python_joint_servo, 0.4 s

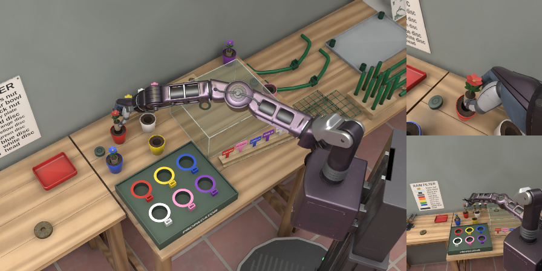R joints 100 14 -122 40 -85 39 -103, 759 -127 101, 26 40 -88, 83 -56 -1, 10, tips 13 23 104, 13 54 105, 6 37 59, -8 35 52, -18 33 47. Torso joints 516. Base. Camera 173 850 1511, 17 -58 -80, -95 -32 3
arm.servo_j([1.748, 0.253, -2.125, 0.695, -1.490, 0.688, -1.798])
arm.gripper.move(0.010)
arm.move_thumb(0.013, 0.023, 0.104)
arm.move_index(0.013, 0.054, 0.105)
arm.move_middle(0.006, 0.037, 0.059)
arm.move_ring(-0.008, 0.035, 0.052)
arm.move_little(-0.018, 0.033, 0.047)
torso.move(0.516)
base.move(0.000, 0.000, 0.000)

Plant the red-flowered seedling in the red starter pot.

arm.servo_j([1.690, 0.249, -2.143, 0.690, -1.527, 0.627, -1.756])
arm.gripper.move(0.000)
arm.move_thumb(0.013, 0.026, 0.103)
arm.move_index(0.013, 0.050, 0.104)
arm.move_middle(0.006, 0.037, 0.058)
arm.move_ring(-0.008, 0.035, 0.051)
